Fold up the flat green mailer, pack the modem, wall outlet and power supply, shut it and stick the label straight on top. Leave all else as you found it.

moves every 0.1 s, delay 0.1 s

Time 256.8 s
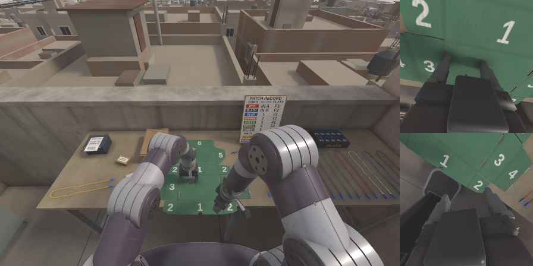C544 R522681327494598517566491574084e533557296 L483708372498600500600502500070e472595331

R491513502505483499500e492511511 L499510497e501507502
R491514503505482498500
R491514502506482498500
R491514502506483498497
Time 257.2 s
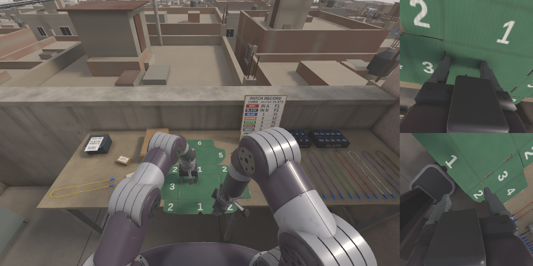C544 R518687329491597522544484588081e530562301 L484708372500600501600500500070e472595333

R492513502505483498500
R492513502505482498500
R491513502505482498500
R491514501505483497497
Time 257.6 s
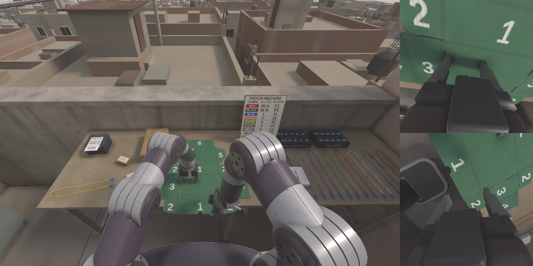C544 R515692329488596527520476595078e527568304 L484708373500600501600500500070e472595333

R493516502505486498500
R495518502504489498500
R497518503502494499500
R499517503
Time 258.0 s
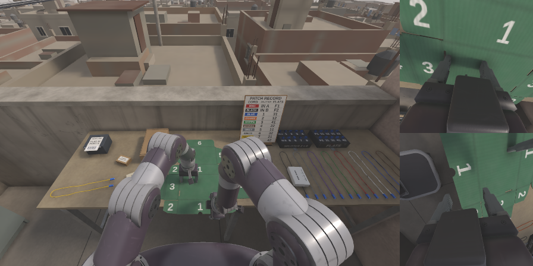C544 R512700330486594530500469595075e523575307 L484708372500600501600500500070e472595333

R500510502500499500500
hold
hold
hold
hold
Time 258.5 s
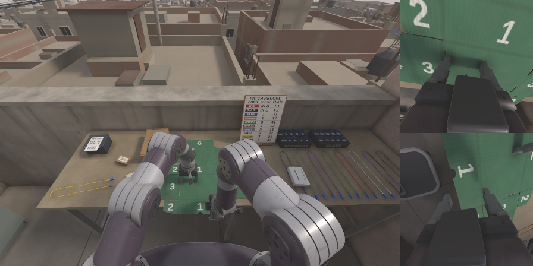C544 R511703331486594530499469595075e522580310 L484708373500600501600500500070e472595333

R501507504 L498511496
R503514508500500499500 L496512495
R503516512
R502512514
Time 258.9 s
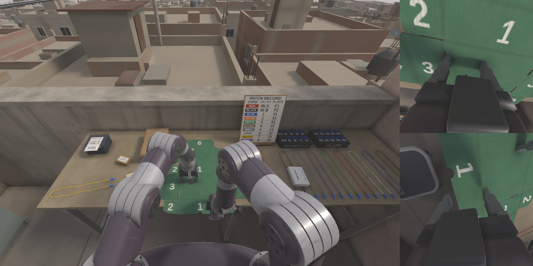C544 R512707333486594530499470595075e522583312 L483708373500600501600500500070e472595333

R500501511
R500490508
R499483506499500499500
R499482508497501498500
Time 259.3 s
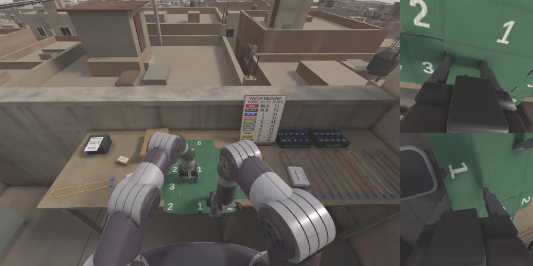C544 R512707336487595529499470595077e523584314 L483708373500600502600500501070e472595333

R499482511493501496500
R499483516489501495500
R498484521487501494500
R498485526486501495493
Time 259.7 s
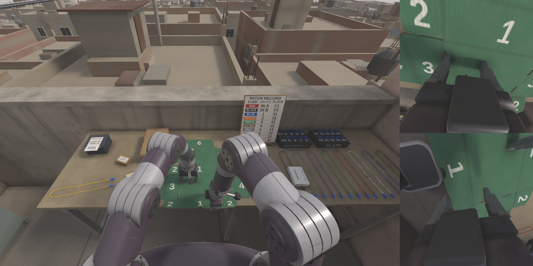C544 R513700340493599516498484599077e524577313 L483708373500600502600500501071e472595333

R499485533489501500500
R499488538493500506484
R499497539497500511500
R499506538499500513495
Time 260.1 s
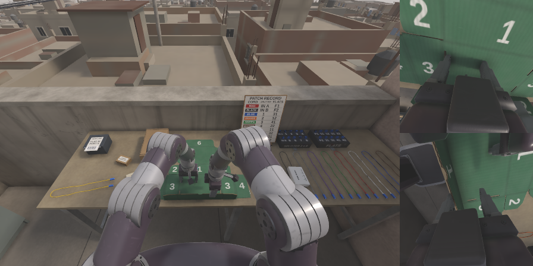C544 R512695352491600500499500600061e527577319 L483708373500600502600500501071e472595333

R500515535500500509500
R500522530
R499523521
R499522516
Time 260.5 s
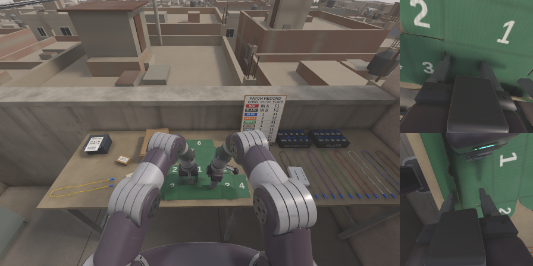C544 R512701364481598497499503600060e532587327 L483708373500600502600500501071e472595334

R500520513
hold
R499516510506499501504
R499514510
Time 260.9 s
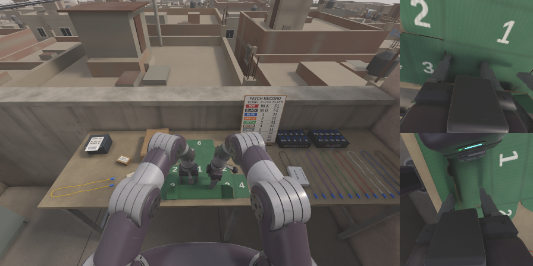C543 R512703366481598495500505600060e532591330 L483708374500600502600500501071e472596334

hold
hold
hold
hold
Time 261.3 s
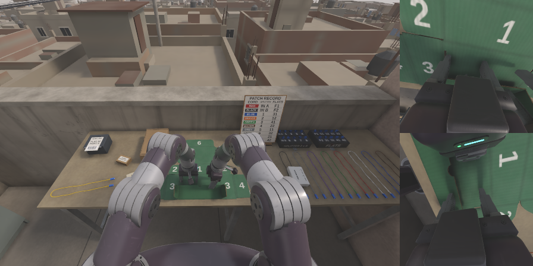C544 R512704366481598497499503600059e532592330 L483708373500600502600500501071e472595334

R501503506504501498500 L497513495
R502498505504502495490 L497514496
R504491502503504490500
R506483501502507488477
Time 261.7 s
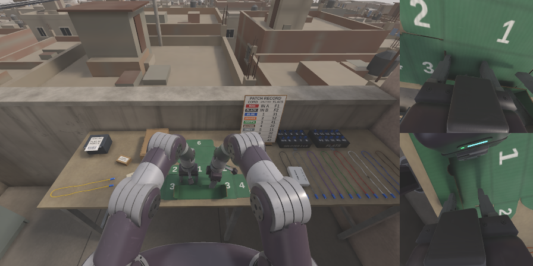C544 R513703365486599498502502600051e531590329 L483708373500600502600500501071e472595334

R508477499501512490500
R510475498500516493490
R511477496499518496500
R512480494500519498492
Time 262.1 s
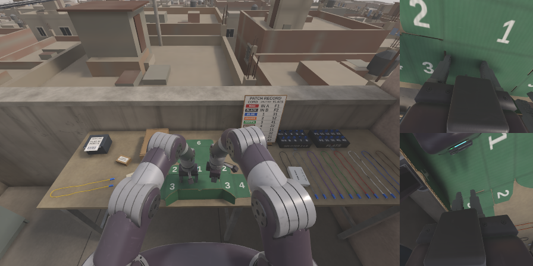C544 R516694365499600500520500598020e528582325 L483708373500600501600500501071e472595333

R511485490500520499500
R510489486499520500497
R509492483499519500500
R509493482499519500500
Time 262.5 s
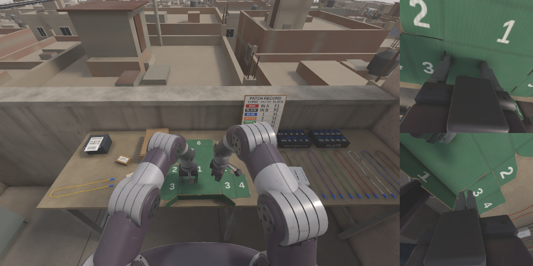C544 R521688360500600500547500588008e531575321 L483708373500600501600500501071e472595333

R508496478499519500500
R507500475500520500500
R507502472500520500500
R507503471499519500493
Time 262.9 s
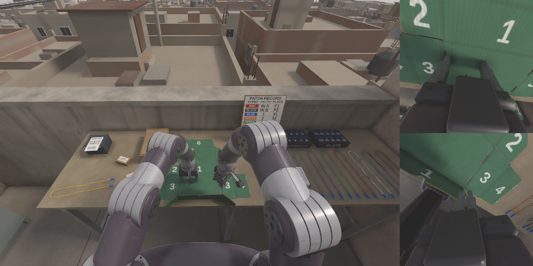C544 R524687350500600501571499571008e533570316 L483708373500600501600500501071e472595333

R506503470499519500500e502493492
R506504470499519500500e501491494 Le502512500
R505505473500518501500e502494495
R505508476501516501500e502498494
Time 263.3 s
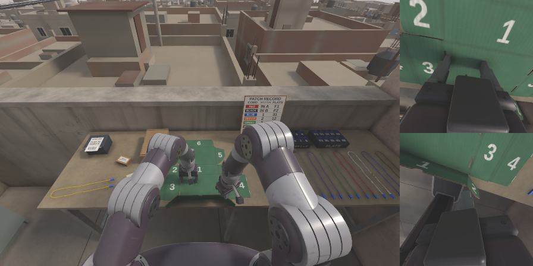C544 R527689337500600500587500549000e533567312 L483709373500600501600500501071e472596333

R503515484504511501500e500507497 Le503511502
R502524492507505502500
R501529497509502502500e497522512
R501528501510501502500e496524516
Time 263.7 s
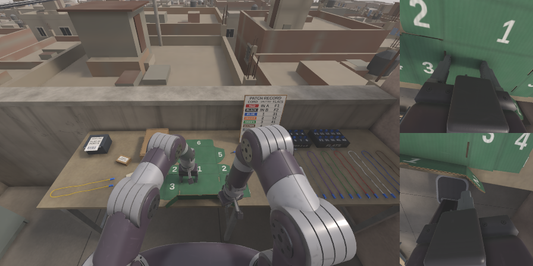C544 R529695331498600508593499536000e534569312 L483708373500600501600500501071e471595333

R503527504510500501500
R509524508509500501500
R519514518506501500500
R525506529503502498500
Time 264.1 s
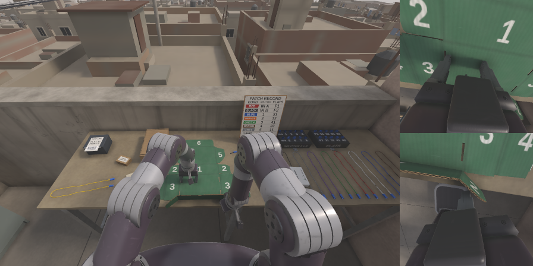C544 R532707333496598521594496534000e534580317 L483708373500600501600500501071e472596333

R518501539500499498500
R505500543498497498500
R491499538494500499500
R480499529490506501500e487504517 Le503511500
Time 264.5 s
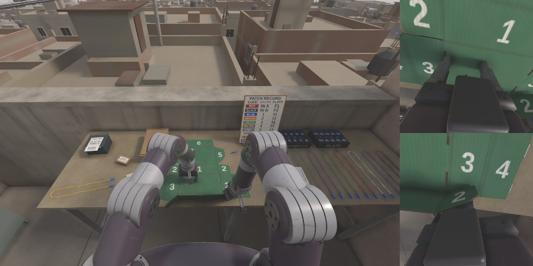C544 R537707348498598520593494536000e540583322 L483708373500600501600500501071e471596333

R475500519487511501500
R475502509487513500500
R477502503487514500500
R479502499488514500500
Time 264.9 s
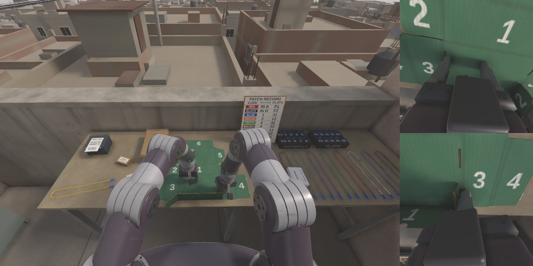C544 R527709355500600502598500521000e534586328 L483709373500600501600500501071e471597332

R480502496489512500500
R482502493491509500500
R485502490494507500500
R486501489496505499500
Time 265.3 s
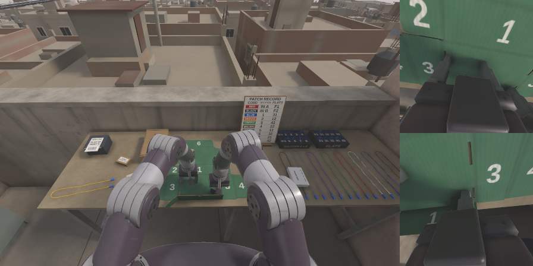C544 R520709353499599488600501505000e529590330 L483709373500600501600500501071e471597332

R491501492
R497501499
R501500508502500501500
R501499518504500502510
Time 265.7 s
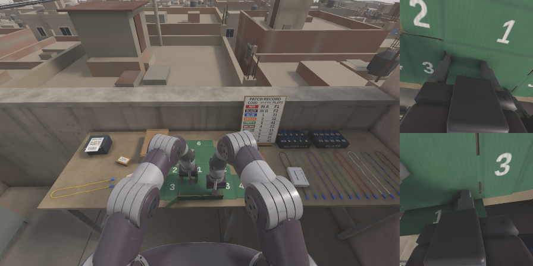C544 R517709351500599485600500501000e526590330 L483709373500600501600500501071e472597333

R502497529506500503508
R504495537507500504523
R511491543508500503500
R519489544508500502540
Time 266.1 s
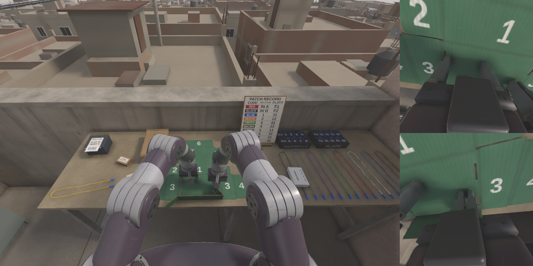C544 R518708363495600494600505502026e529591331 L483709373500600501600500501071e472597333

R529490543505500501520
R535494538502500501510
R535497534
R530499529
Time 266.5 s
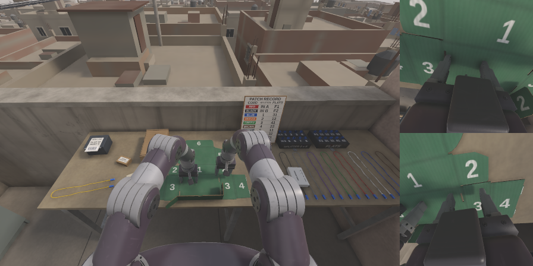C544 R530704380493600500600507502060e538594335 L483709373500600501600500501071e471597332

R520506520500500500500
R510513512
R503517506
R499517503501500500500
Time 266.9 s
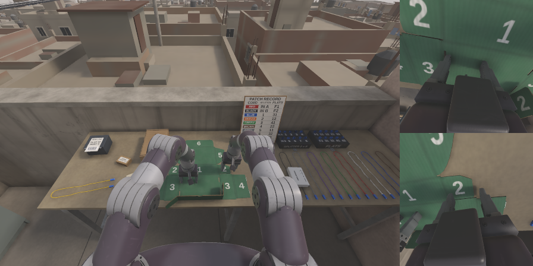C544 R538708388492600499600508502060e544602338 L483709373500600501600500501071e471597332

R498511500
hold
hold
R494503500
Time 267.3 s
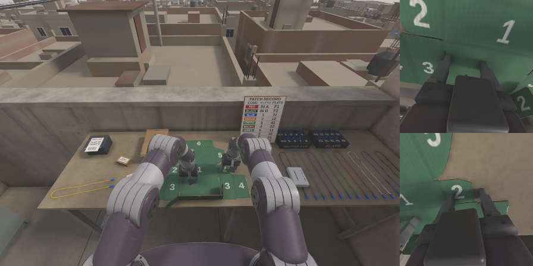C544 R538711389493600500600507502060e544606339 L483709373500600501600500501071e471597333

R489502499 L497513496
R486502499
R486501500
R490501500500499502500
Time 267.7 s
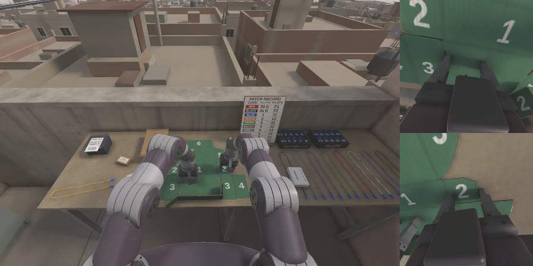C544 R534711388493600500600507502061e542605338 L483709373500600501600500501071e471597333

R494500500
R493493500
R492485500
R487477500500500502506
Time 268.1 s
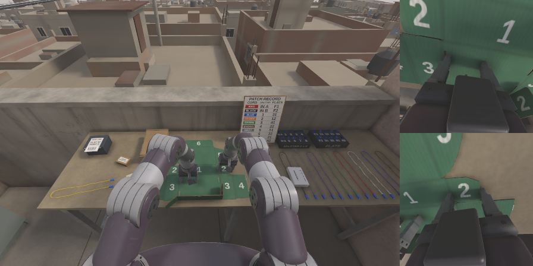C544 R533709388493600500600507503064e540605338 L482709373500600501600500501070e471597332

R481473500500500503505
R470472500500500508500
R460476500499500513490
R453490501499500517482
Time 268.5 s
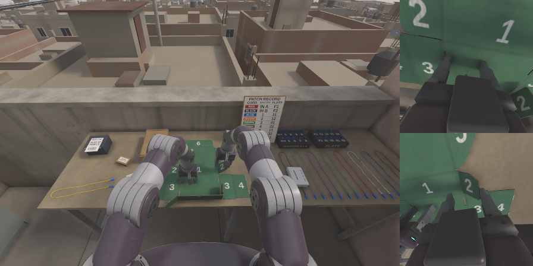C544 R526696389489599500599511503056e538596337 L482709373500600501600500501069e471597333

R451508501499500519473
R459527502500500515500
R471534503500500509500
R482528501
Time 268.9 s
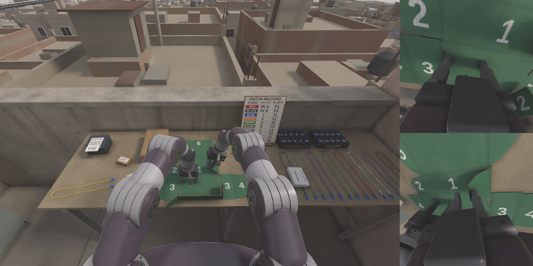C544 R509700388470595499595530502027e535598336 L483709373500600501600500501069e472597332

R489521500501500502500
R495512500
hold
R500501500500500501497
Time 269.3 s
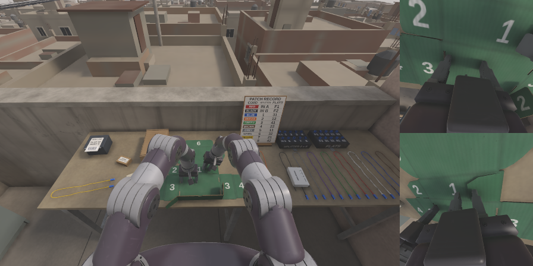C544 R506707388468595499595532502027e533607338 L483709373500600501600500501069e471597332

hold
R499501500500500500500
hold
hold
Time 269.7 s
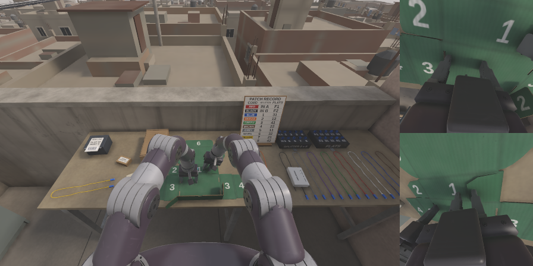C544 R506707388467595499594533502025e534607338 L483709373500600501600500501069e471597332

R504493497500500499510
R509487493500500498537
R515485483500500494500
R518487472500500490533
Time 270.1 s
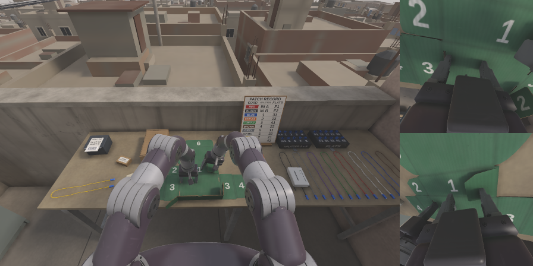C544 R509704386470595500595530502062e534603337 L483709373500600501600500501069e471597332

R518496463500500486500
R517505459500500483500
R513514469499500483500
R507518482499500486500
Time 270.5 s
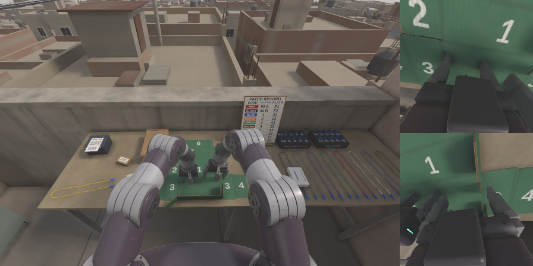C544 R516703371489599501599511502094e532590332 L483709373500600501600500501069e471597333

R503520493499500492500
R501517498500500497500 L497511496
R500514500 L497504496498500503500
R500511500 L497494496498499503468
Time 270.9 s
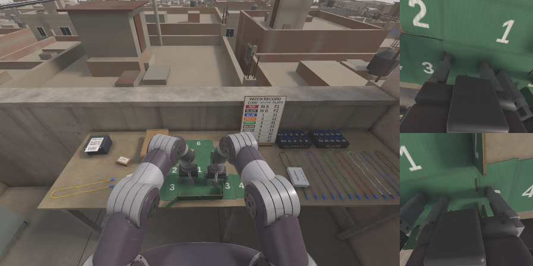C544 R518710367500600500600500502094e528594332 L483709372500600501600500501070e472597332

L496476494
L496458495499501501460
R499508500 L494451489499502501469
L491453481499504500480
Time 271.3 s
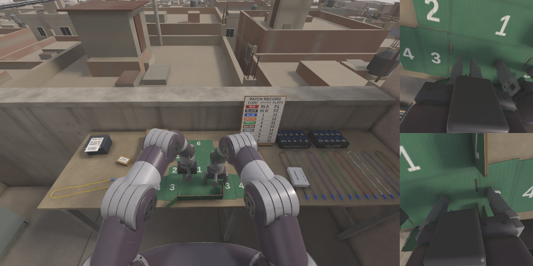C544 R518711368500600500600500502094e528594332 L482698370498600499600502501007e471589330

L487468466499508500500
L483486453499511500500
L481497447499514500500
L481500446499514500500
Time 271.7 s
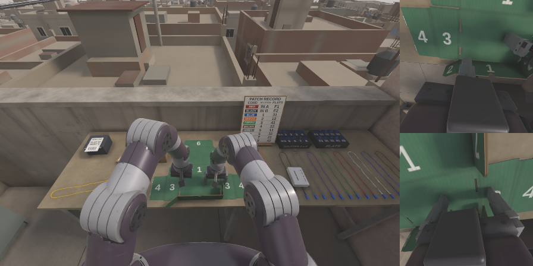C544 R518711368500600500600500502094e528595332 L476687355498600500599502489000e468572321

L482501449499513500500
L484504455499512500500
L488512467502509500500
L493520481506505499500
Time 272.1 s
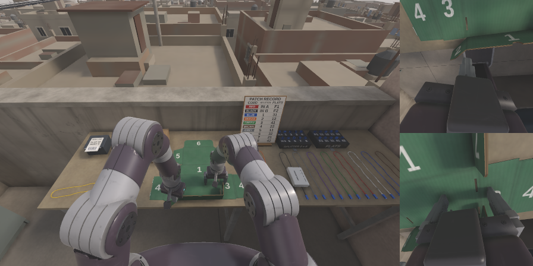C544 R518711368500600500600500502094e528595332 L469689335498600501596502471000e465566314

L497525492508503498500
L499527497509501498500
L497528499510500498500
L493528501510500498500
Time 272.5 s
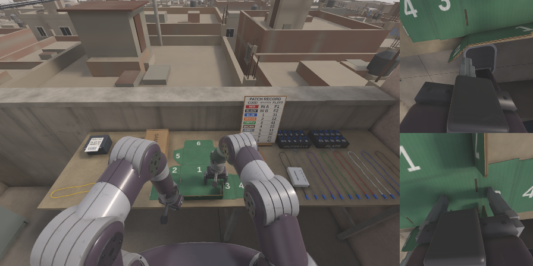C544 R518711368500600500600500502094e528594332 L468699332501599513595503468000e463574307

L482519511507499500500
L473508523503498501500
L477502535500499502500
L487501542499502502500
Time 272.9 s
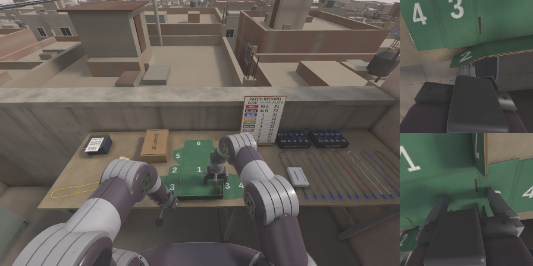C544 R518711368500600500600500502094e528595332 L460706339501598521595505469000e457585301

L500500538496501502500
L509500529493497501500
L515500522491494500500
L519501515490490500500e516502528
